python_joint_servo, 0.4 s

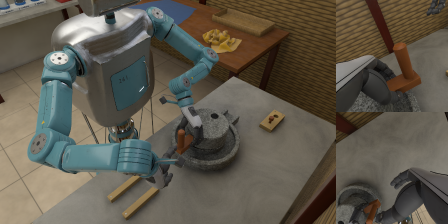R joints 77 45 -47 76 96 -105 110, 537 -238 268, -16 89 -43, 8 -42 -90, 77, tips 15 1 124, 21 92 125, 4 93 125. L joints 63 23 -78 116 20 -75 87, 467 -35 123, 7 -36 -93, -99 11 -11, 32, tips 15 -22 124, 21 -69 126, 4 -69 125. Torso joints 291. Base. Camera 788 -560 863, -45 57 -69, 79 61 -1
right.servo_j([1.352, 0.785, -0.820, 1.328, 1.671, -1.825, 1.917])
right.gripper.move(0.077)
right.move_thumb(0.015, 0.001, 0.124)
right.move_index(0.021, 0.092, 0.125)
right.move_middle(0.004, 0.093, 0.125)
left.servo_j([1.097, 0.410, -1.354, 2.024, 0.342, -1.303, 1.522])
left.gripper.move(0.032)
left.move_thumb(0.015, -0.022, 0.124)
left.move_index(0.021, -0.069, 0.126)
left.move_middle(0.004, -0.069, 0.125)
torso.move(0.291)
base.move(0.000, 0.000, 0.000)

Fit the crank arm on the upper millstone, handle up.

right.gripper.move(0.076)
right.move_thumb(0.015, 0.002, 0.124)
left.servo_j([1.102, 0.417, -1.348, 2.029, 0.356, -1.299, 1.511])
left.gripper.move(0.034)
left.move_thumb(0.015, -0.021, 0.124)
left.move_index(0.021, -0.070, 0.126)
left.move_middle(0.004, -0.070, 0.125)
